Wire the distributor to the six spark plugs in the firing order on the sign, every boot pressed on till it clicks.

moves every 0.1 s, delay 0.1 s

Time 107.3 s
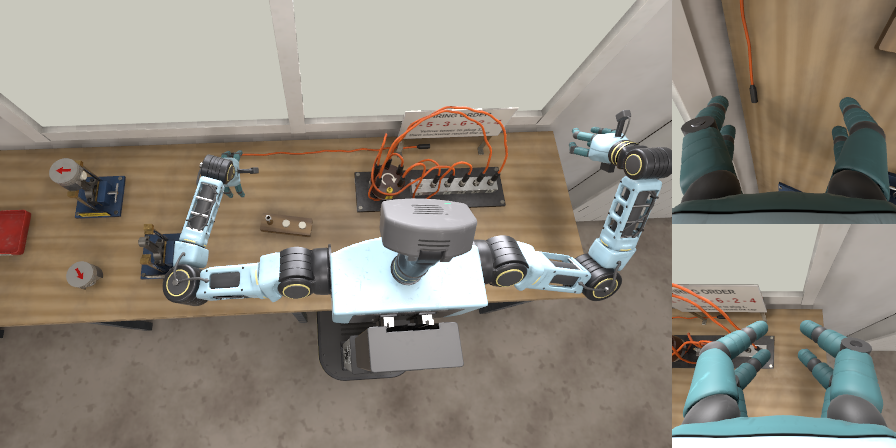C572 R667726383496572570600500506032t518476631i519524631m481524631r481476631e667745293 L427790388498592538505538408112t518566631i519434631m481434631r481566631e418743288

B514505499
hold
hold
hold
hold
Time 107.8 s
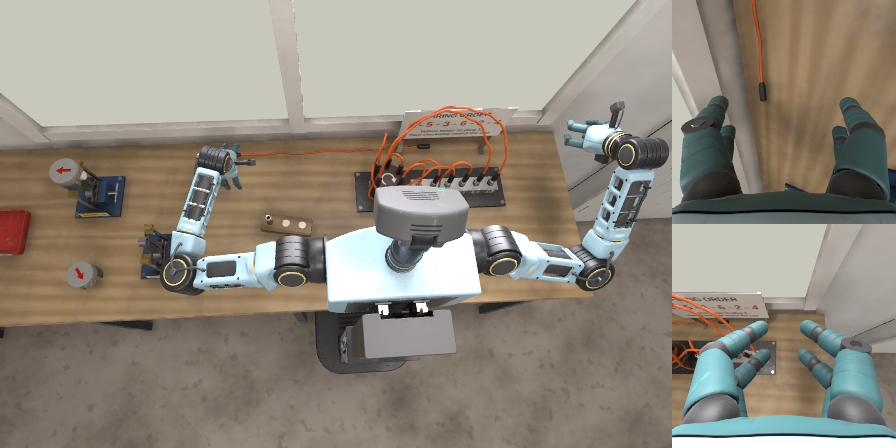C572 R665726387496571570600500506032t518476631i519524631m481524631r481476631e664745300 L426789392498592539504539408112t518566631i519434631m481434631r481566631e415744295

hold
hold
hold
hold
L501500499498500500500
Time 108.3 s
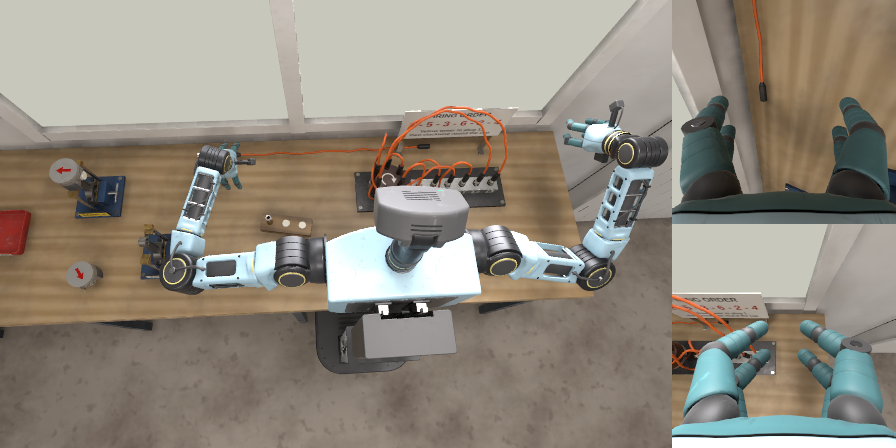C572 R665726388496572570600500506032t518476631i519524631m481524631r481476631e664745300 L426790393498592538504538408112t518566631i519434631m481434631r481566631e415743296

R500500499 L501503502496500500500
L499510506493500500500e495478520
L496516510492500500500e499491524
L495521512491499500500e506517527
L496528516490500499500e515540532
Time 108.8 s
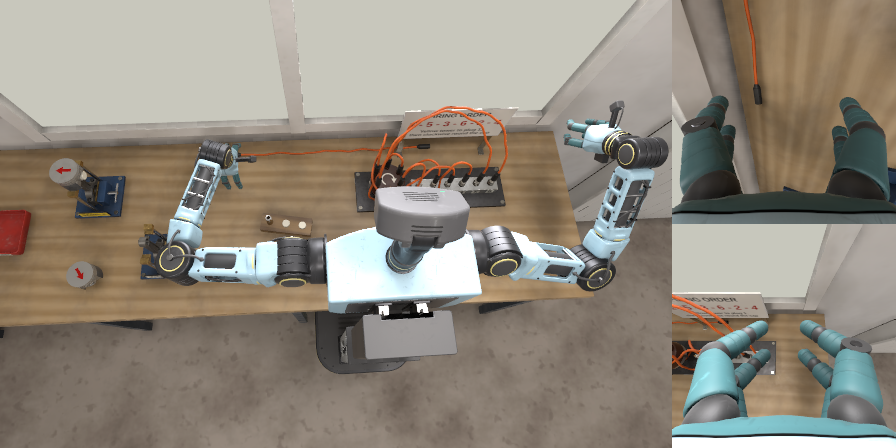C572 R665726388496572570600500506032t518476631i519524631m481524631r481476631e664745300 L425794395498595530505531405112t518566631i519434631m481434631r481566631e414738301

L499535521489500499500e522547539
L500537522489500500500
L501536521490500500500
L500530516491500500500
L500524512492500500500
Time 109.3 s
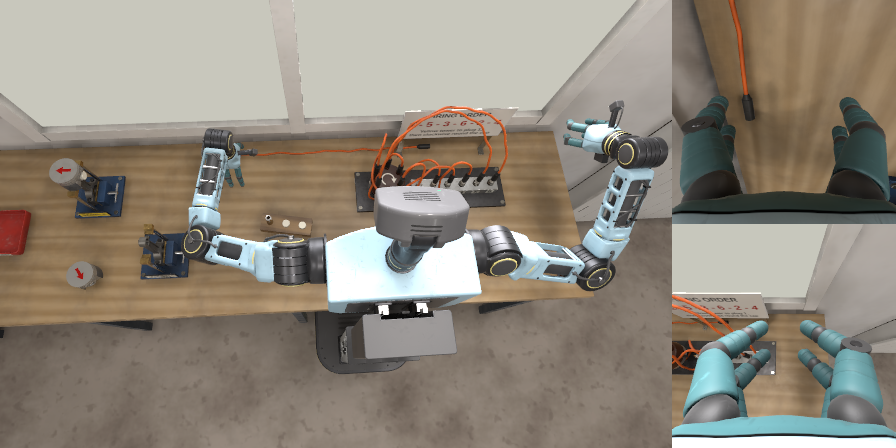C572 R665726388496572570600500506032t518476631i519524631m481524631r481476631e664745300 L424809403500599514505514401112t518566631i519434631m481434631r481566631e422754317

L499516507493500501500
L500510504494500501500
hold
L500501499498500500500
L500500499
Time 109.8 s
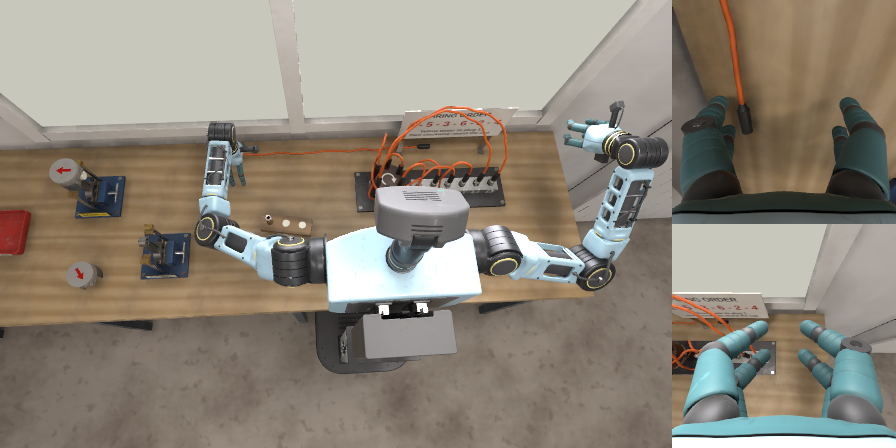C572 R665726388496572570600500506032t518476631i519524631m481524631r481476631e664745300 L424815406500600505505505400112t518566631i519434631m481434631r481566631e428758327

hold
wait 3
L500502501
L501505503
L502509506
L502512508
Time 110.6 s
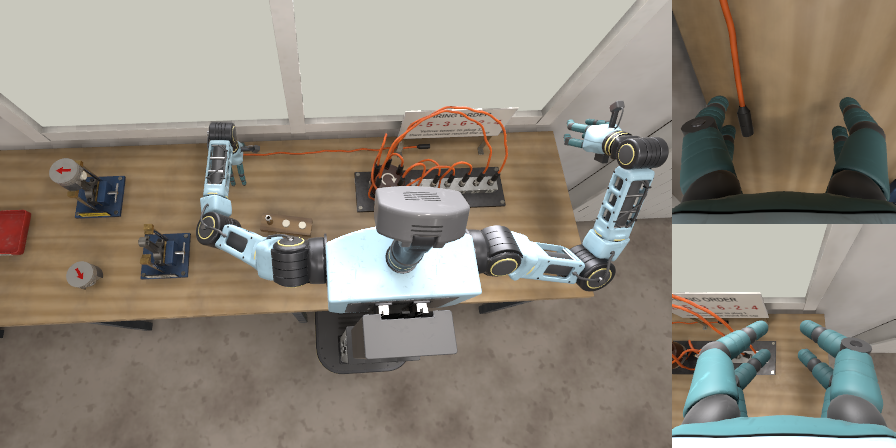C572 R665726388496572570600500506032t518476631i519524631m481524631r481476631e664745300 L424816407500600504505504400112t518566631i519434631m481434631r481566631e428758328

L503513507
L502513505
L501511502
L500508500
L500504497
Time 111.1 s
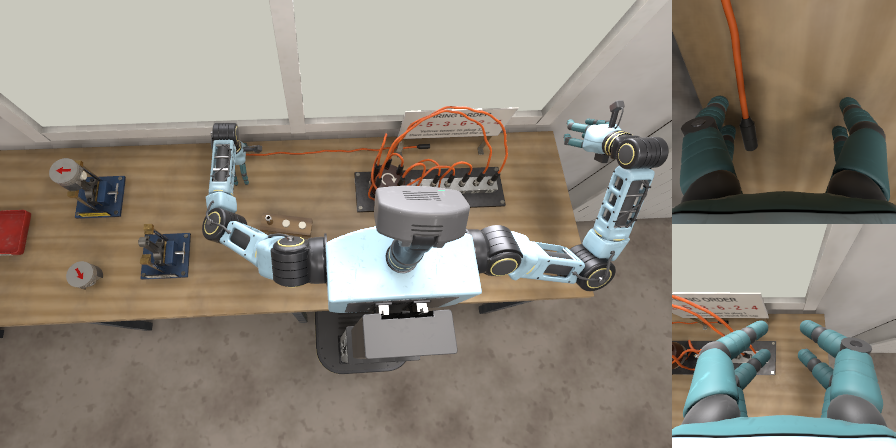C572 R665726388496572570600500506032t518476631i519524631m481524631r481476631e664745300 L425822410500600504505504400112t518566631i519434631m481434631r481566631e432760331

L501502492
L501500485
L501500478
L500500471
L500500468500500500500
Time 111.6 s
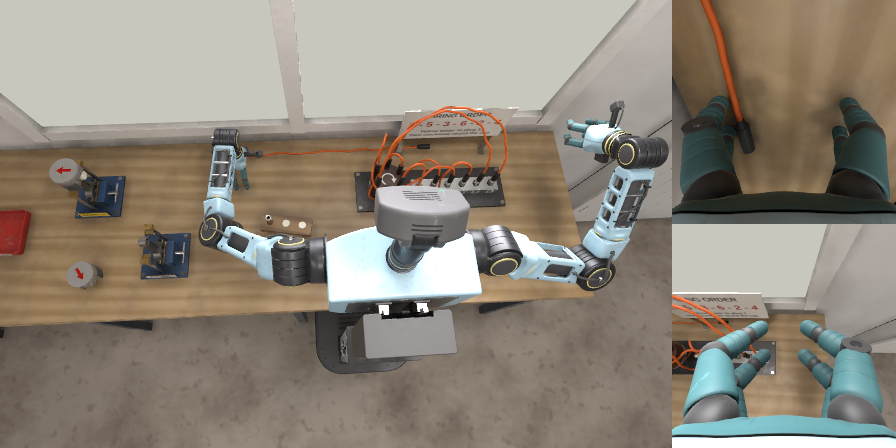C572 R665726388496572570600500506032t518476631i519524631m481524631r481476631e664745300 L426822405500600505505505400112t518566631i519434631m481434631r481566631e429760327

L500500469
L501500473
L501500479
L501499484
L500494491500499500500t501500501
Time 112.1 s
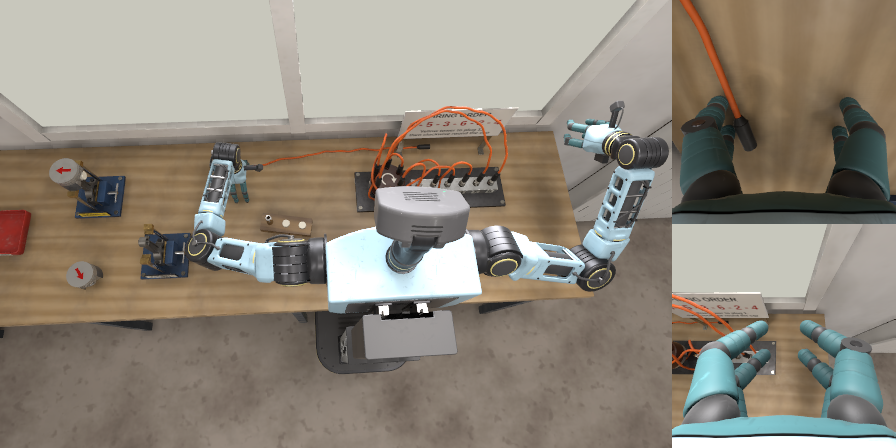C572 R665726388496572570600500506032t518476631i519524631m481524631r481476631e664745300 L426822393499600505505505400112t518566631i519434631m481434631r481566631e423758315

L499488497500498500500t501494501i500506500m500506500r500494500
L499480506499495500500t500488500i500512500m500512500r500488500
L499476515498491499500i500512500m500511500r500488500
L499480524498489499500t500490500i500511500m500511500r500489500
L499486528498489499500t500489500i500511500m500511500r500489500
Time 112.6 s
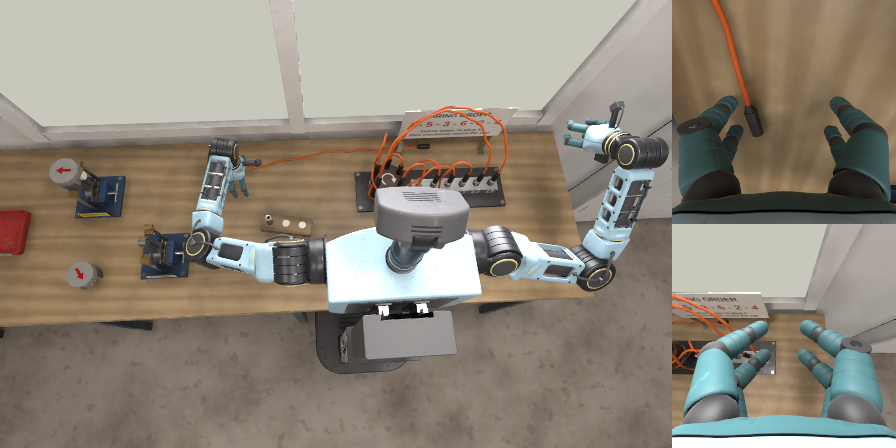C572 R665726388496572570600500506032t518476631i519524631m481524631r481476631e664745300 L426816395499600504512504401093t519555631i519445631m481445631r481555631e422756315

L499493526498490500500t500489500i500511500m500511500r500489500
L499497520498492500500t500490500i500511500m500511500r500489500
L499499512499493501500t500489500i500511500m500511500r500489500
L500500506500495501500t500489500i500511500m500511500r500489500
Lt500489500i500511500m500511500r500489500
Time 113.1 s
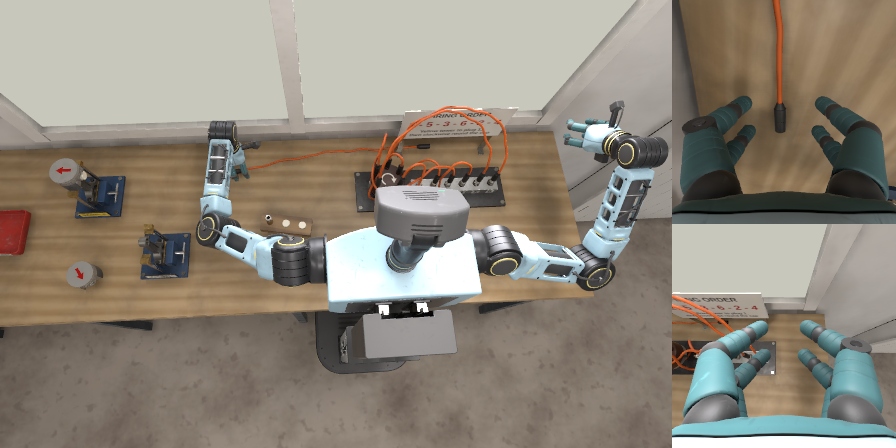C572 R665726388496572570600500506032t518476631i519524631m481524631r481476631e664745300 L425813404500600500526500403062t519538632i519460631m481460632r481540631e428758327

L500500500500498500500t500488500i500512500m500511500r500488500
Lt500495500i500511500m500511500r500489500
Lt500494499i500506499m500506499r500494499
Lt500497499
Lt500483495i500522493m500522493r500478493
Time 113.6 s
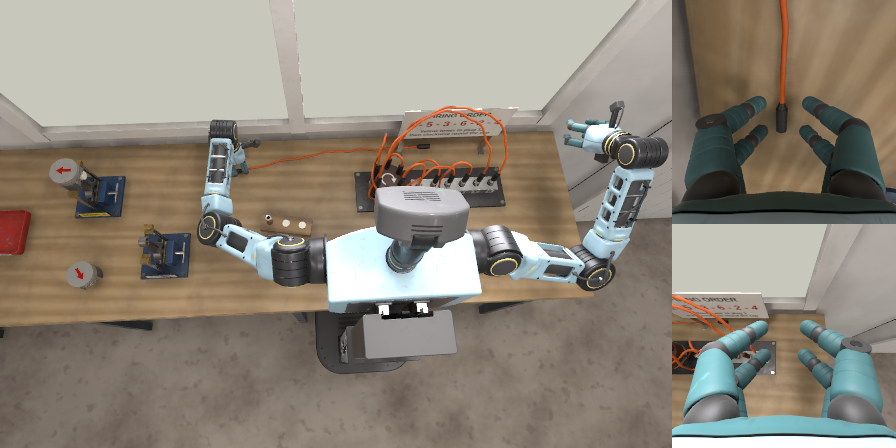C572 R665726388496572570600500506032t518476631i519524631m481524631r481476631e664745300 L425813405500600500528500404035t519526631i519474631m481474631r481526631e429759328

Lt500499500i500502500m500502500r500498500
Li500498501r500502501
hold
hold
hold
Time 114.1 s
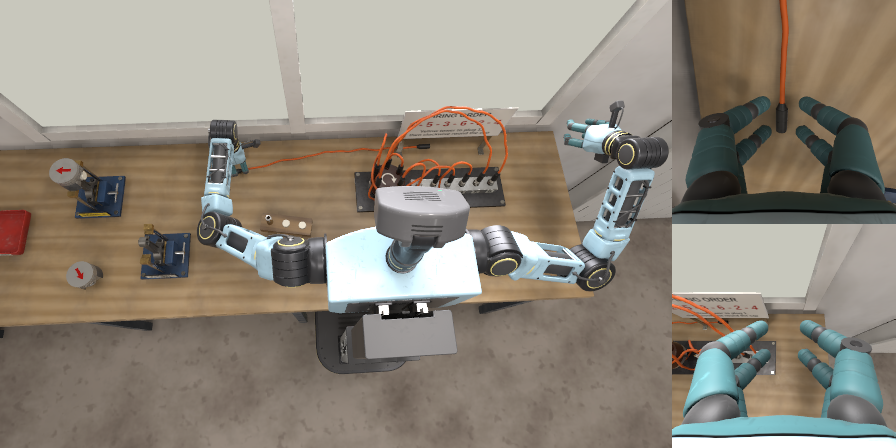C572 R665726388496572570600500506032t518476631i519524631m481524631r481476631e664745300 L425813405500600500528500404030t519523631i519477631m481477631r481523631e429759328

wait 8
L500501499500501500500t500496500i500506499m500506499r500494499
L501504500500502500500t500484495i500524491m500524491r500476491
L502509501500503500500t500493498i500511497m500511497r500489497
L503514502t500502501i500496502m500496502r500504502
L503517501
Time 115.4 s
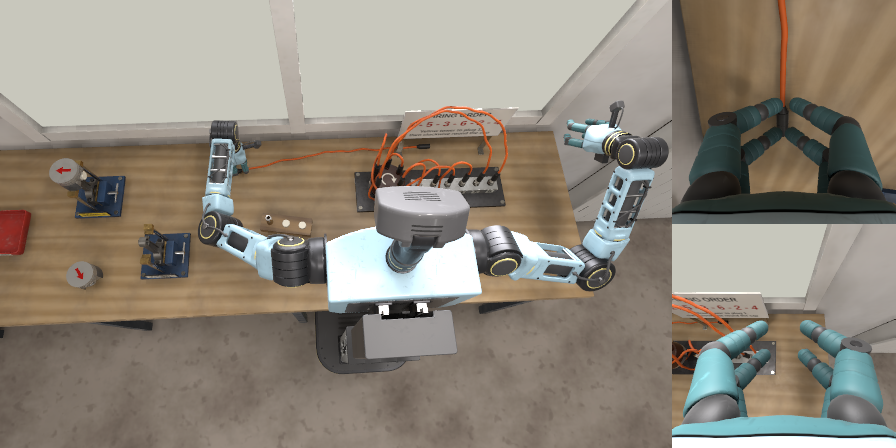C572 R665726388496572570600500506032t518476631i519524631m481524631r481476631e664745300 L426815405500600500526500403007t519514628i519491627m481490627r481509627e429759329

L502517501t500505502m500491503
L501515500i500496501r500504501
L500512499
L500510499
L500508499t500495500i500505500m500505500r500495500
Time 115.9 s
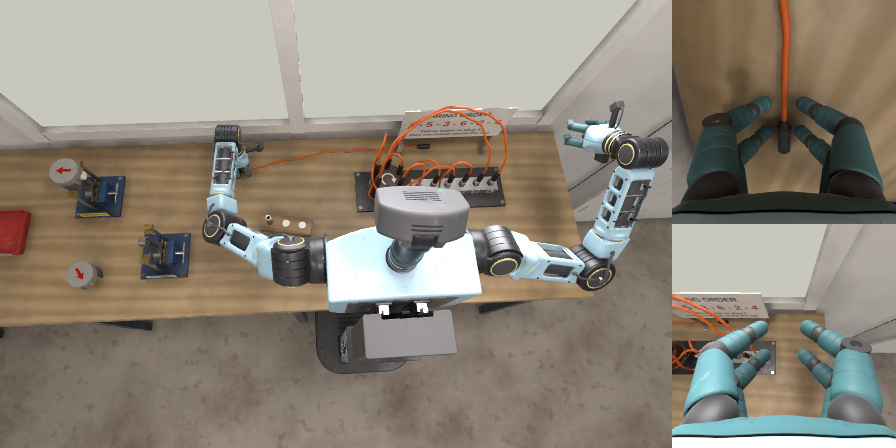C572 R665726388496572570600500506032t518476631i519524631m481524631r481476631e664745300 L427822406500600500525500403024t519520631i519480631m481480631r481520631e432761330

L500506499
L500507499r500495500
Lt500495500i500505500m500505500r500495500
Lt500495500i500506500m500505500r500495500
Lt500495500m500501500r500497500
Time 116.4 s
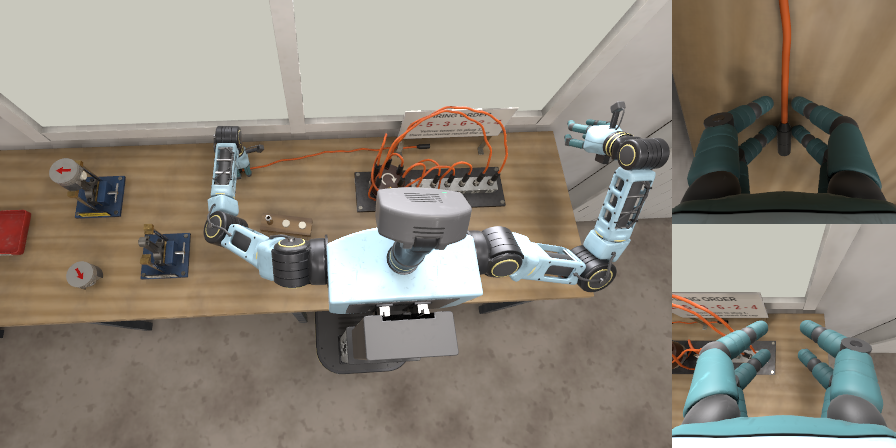C572 R666727387496572570600500506032t518476631i519524631m481524631r481476631e664745300 L427823406500600501526501403017t519514631i519481631m481485631r481517631e432761330

Lt500495500i500506500m500499500r500499500
Lt500495500i500506499
Lt500495500i500507499
Lt500495500i500502500
Lt500495500
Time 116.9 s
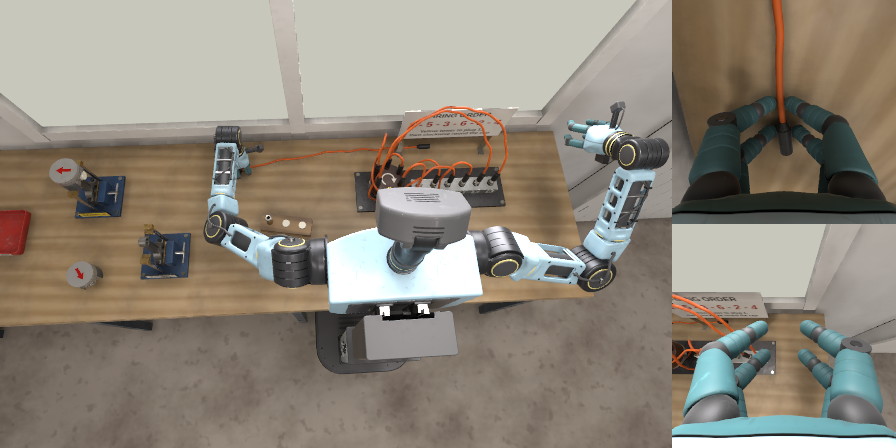C572 R666727387496571570600500506032t518476631i519524631m481524631r481476631e664745300 L427823406499600501526501403006t519507631i519485631m481483632r481517631e432761330

Lt500495500
L499507500t500494500
L499505500t500492496i500513495m500513495r500488495
L499501501500500500500t500479486i500534480m500534481r500467481
L499494501t500468475i500548462m500547463r500454463
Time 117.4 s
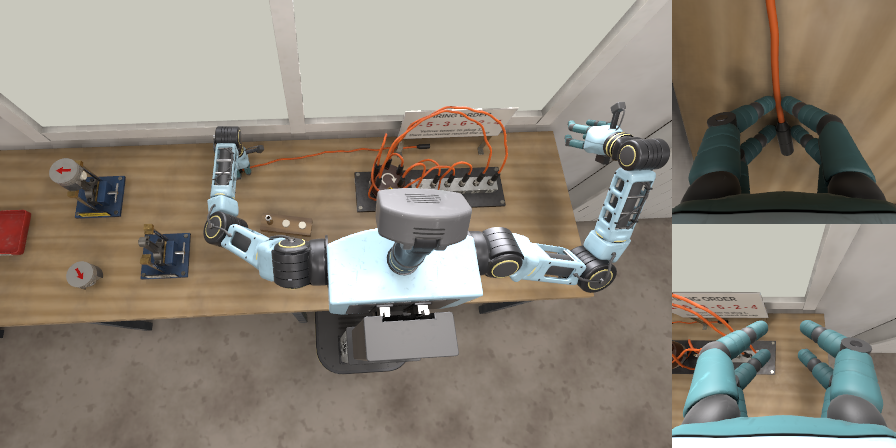C572 R666727387496571570600500506032t518476631i519524631m481524631r481476631e664745300 L427823406500600500525500403004t519504631i519484631m481485631r481515631e432761330

L499486500t500465471i500550455m500549456r500452457
L499476499i500550456m500548457r500453458
L500471497
L500472498
L500477499
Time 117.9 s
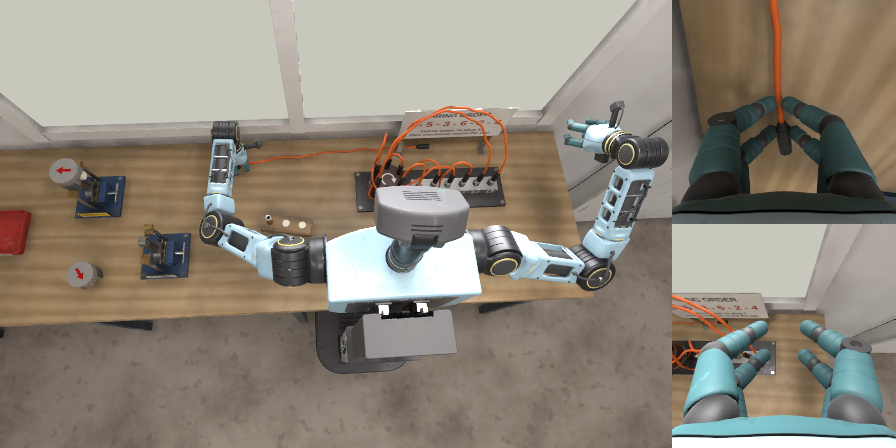C572 R665726388496572570600500506032t518476631i519524631m481524631r481476631e664745300 L427815406500600501525501403004t518505631i519485631m481486631r481512630e430760329

L499485500
hold
hold
hold
L500491499
L500480499501500500500
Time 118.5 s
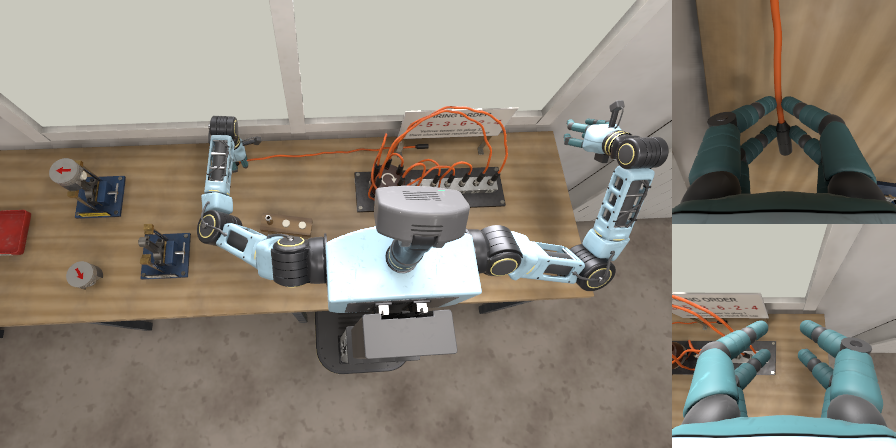C572 R665726388496572570600500506032t518476631i519524631m481524631r481476631e664745300 L427810406500600500525500403004t518505631i519485631m481486631r481512630e429758329

L501464499505500500500
L501451498509500500500e484485487
L501441497515500501500
L502436497519499501500
L503434497522499501500
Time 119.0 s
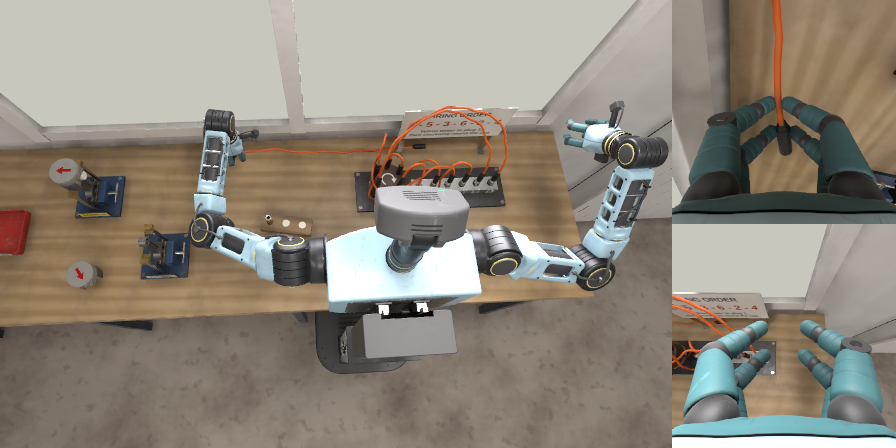C572 R665726388496572570600500506032t518476631i519524631m481524631r481476631e664745300 L427794406499599510525510404004t518505631i519485631m481486631r481512630e424753325

L503434497523499501500
L503435498524500501500
L503436498524500500500
L503437498524500500500
L503437498523500500500e494490480
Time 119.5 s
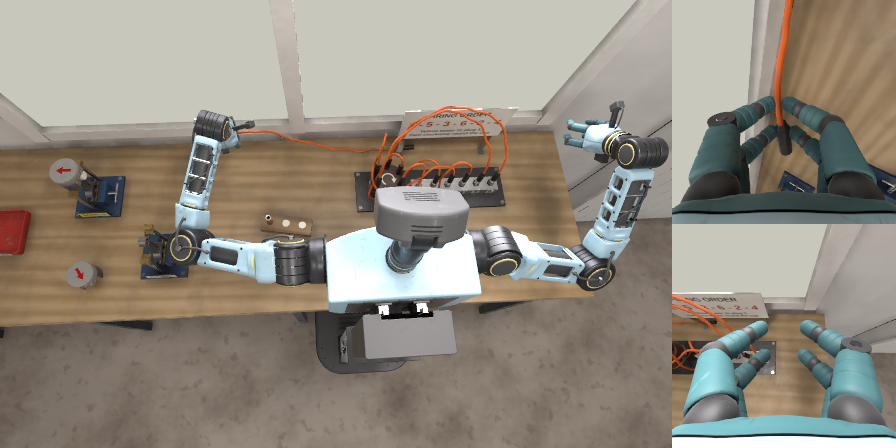C572 R665726388496572570600500506032t518476631i519524631m481524631r481476631e664745300 L428765406496590544526543413004t518505631i519485631m481486631r481512630e416744312

L503439498523500501500
L503440498524500501500
L502442498524499501500
L502443498524499500500
L502445498523500500500
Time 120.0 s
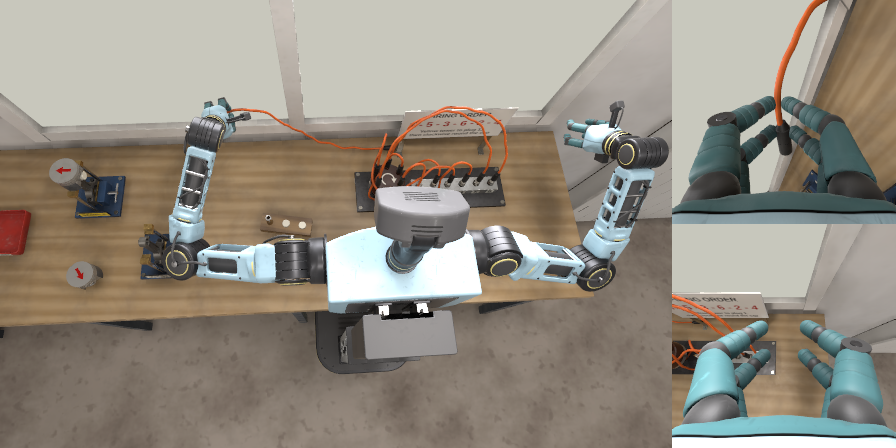C572 R665726388496572570600500506032t518476631i519524631m481524631r481476631e664745300 L430738406495569572525571434004t518505631i519485631m481486631r481512630e415744306

L502447498523500501500
L501451499522500501500
L501456499520500501500
L501460499518500501500
L502463499517500501500
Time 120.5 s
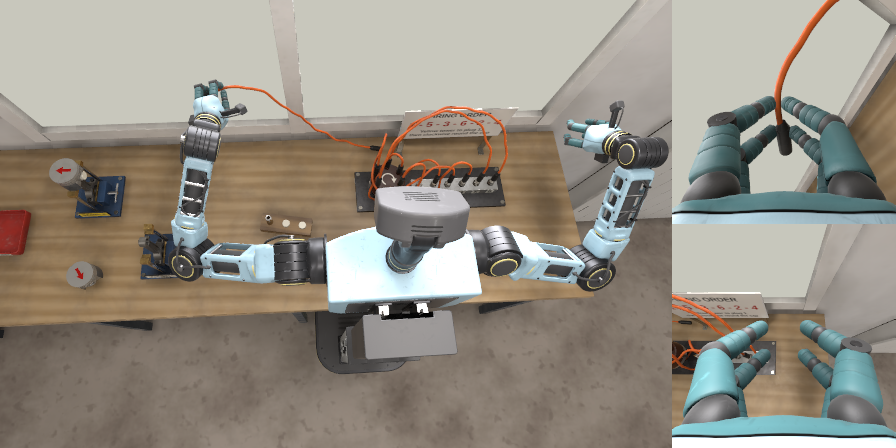C572 R665726388496572570600500506032t518476631i519524631m481524631r481476631e664745300 L430715407493541591524589461004t518505631i519485631m481486631r481512630e417748308

L502464498517500501500
L501466498517500501500
L501467499516500500500
L501468499516501500500
L501467499516501501500
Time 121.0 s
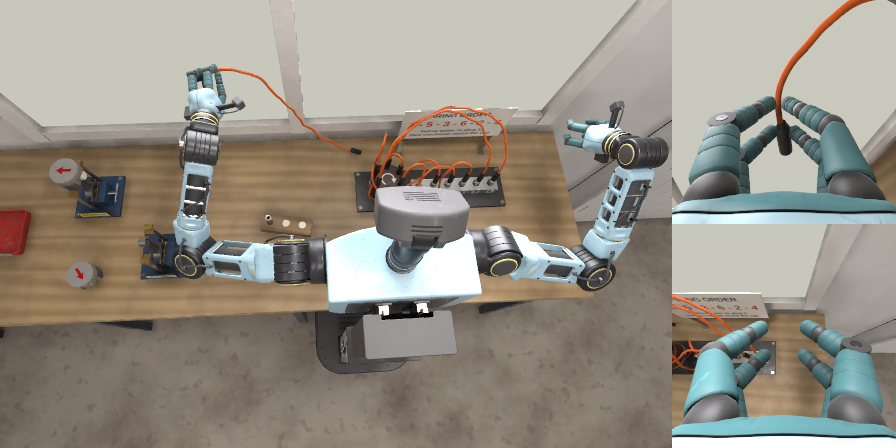C572 R665726388496572570600500506032t518476631i519524631m481524631r481476631e664745300 L431699407493518598522596484004t518504631i519485631m481486631r481512630e418750310

L501467499516500501500
L501467499516500501500
L501467499516500501500e500500504
L501468499517500501500e501500505
L501468499517500501500
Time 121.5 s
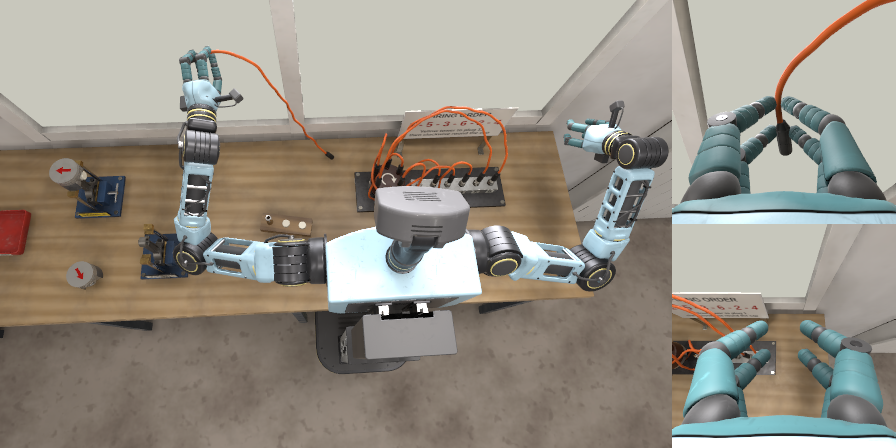C572 R665726388496572570600500506032t518476631i519524631m481524631r481476631e664745300 L432684407493494600520598507004t518504631i519485631m481486631r481512630e418750312

L501467499517500501500
L501467499516500501500
L500467499516500501500
L500468499516501501500
L500468499516501501500
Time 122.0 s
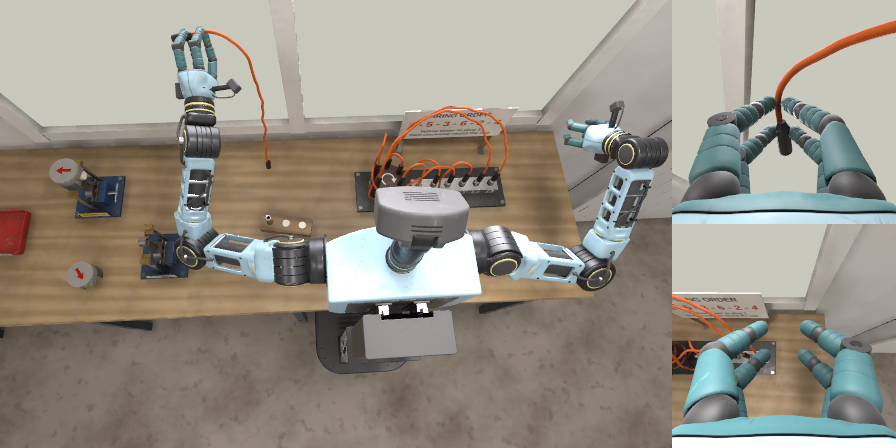C572 R665726388496572570600500506032t518476631i519524631m481524631r481476631e664745300 L432669407494470595518593531003t518504631i519485631m481486631r481512630e419749316

L501468499514500501500
L501467499512500501500
L501468499509500500500
L500471499506500500500
L499476498
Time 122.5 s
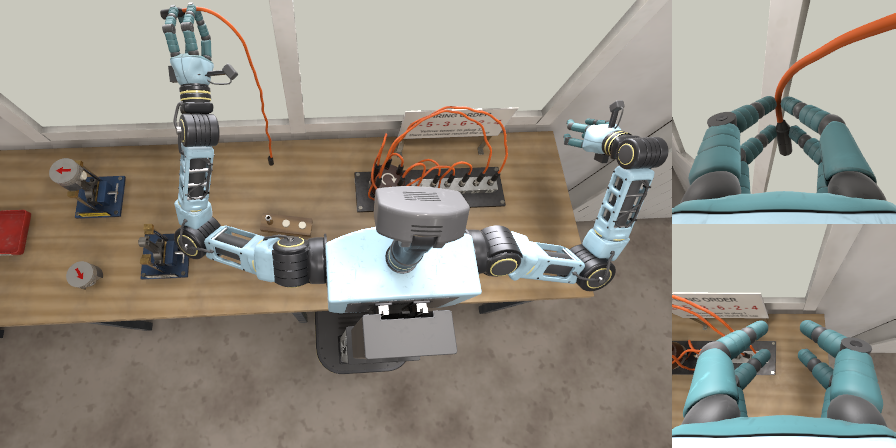C572 R665726388496572570600500506032t518476631i519524631m481524631r481476631e664745300 L433654407495452588516586548003t518504631i519485631m481486631r481512630e420746322

L499484498
hold
hold
hold
hold
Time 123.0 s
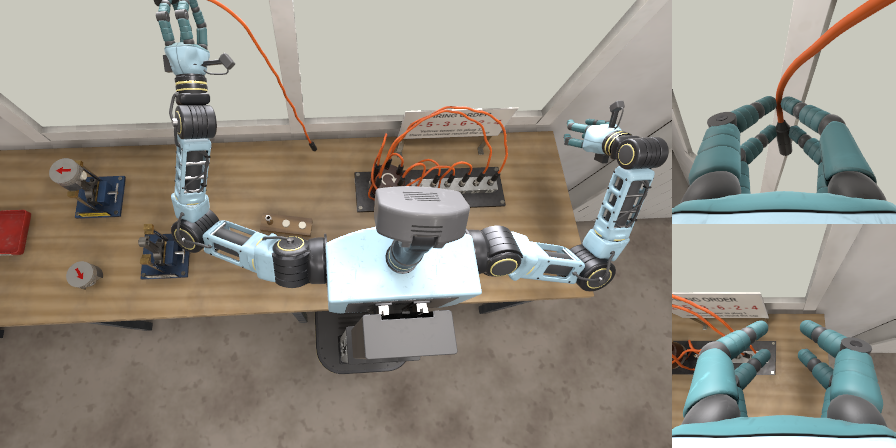C572 R665726388496572570600500506032t518476631i519524631m481524631r481476631e664745300 L433648407495450586516585550003t518504631i519485631m481486631r481512630e419741324

B497499500
B487497500
B474495500
L502497491501500500500 B461493500
L502496489 B451490500
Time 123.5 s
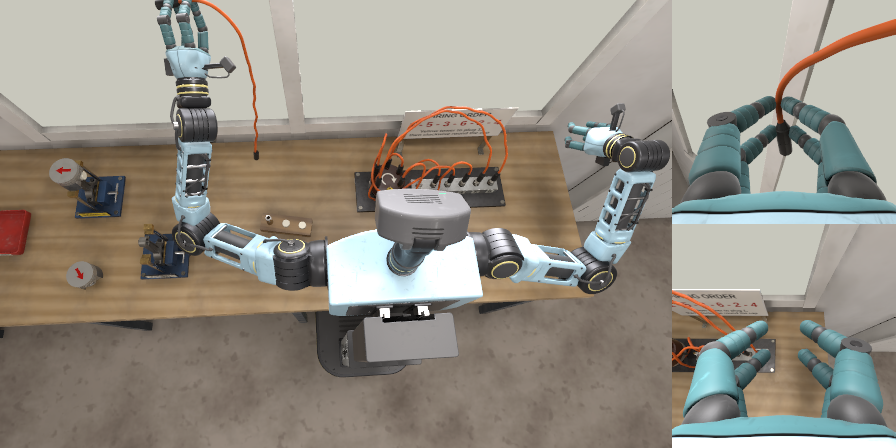C572 R666727384496572569600500506032t518476631i519524631m481524631r481476631e666745294 L433649405495450587517585550003t518504631i519485631m481486631r481512630e420741319

B443489500
B440488500
B441488500
B445489501
B452491501
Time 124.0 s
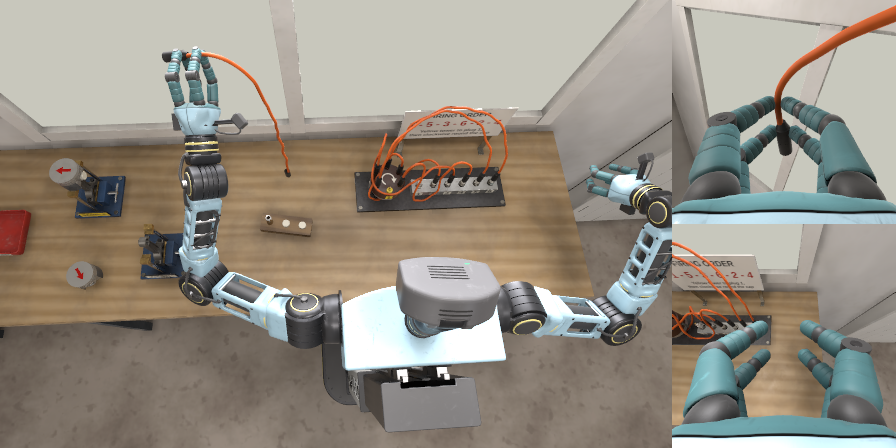C572 R674726352496571570600500506032t518476631i519524631m481524631r481476631e673745265 L442648371495449586516584551003t518504631i519485631m481486631r481512630e428741289

B461492500
B473494500
B487497500
Lt500466472
hold
